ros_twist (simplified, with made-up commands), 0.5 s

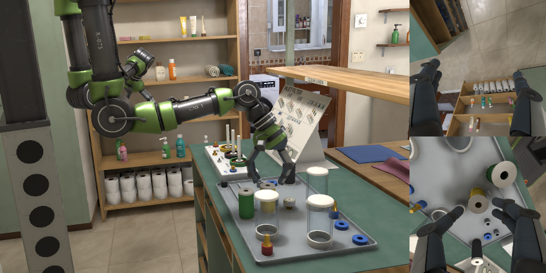R 457 -365 966, -3 3 -100, -67 74 4, 51, tips 0 -35 146, 12 33 147, -12 33 146. L 344 461 1051, 17 10 -98, -78 62 -7, 126, tips 0 75 145, 12 -74 147, -12 -74 147. Base. Camera -96 -1131 1345, 42 87 -26, 90 -44 -5

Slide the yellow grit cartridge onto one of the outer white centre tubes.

right_twist: {linear: {x: -0.001, y: 0.000, z: -0.025}, angular: {x: 0.00, y: 0.00, z: 0.00}}
right_gripper: {position: 0.051}
right_thumb: {thumb_x: 0.000, thumb_y: 0.000, thumb_z: 0.000}
right_index: {index_x: 0.000, index_y: 0.000, index_z: 0.000}
right_middle: {middle_x: 0.000, middle_y: 0.000, middle_z: 0.000}
left_twist: {linear: {x: 0.000, y: 0.000, z: 0.000}, angular: {x: 0.00, y: 0.00, z: 0.00}}
left_gripper: {position: 0.126}
left_thumb: {thumb_x: 0.000, thumb_y: 0.000, thumb_z: 0.000}
left_index: {index_x: 0.000, index_y: 0.000, index_z: 0.000}
left_middle: {middle_x: 0.000, middle_y: 0.000, middle_z: 0.000}
cmd_vel: {linear: {x: 0.000, y: 0.000}, angular: {z: 0.000}}
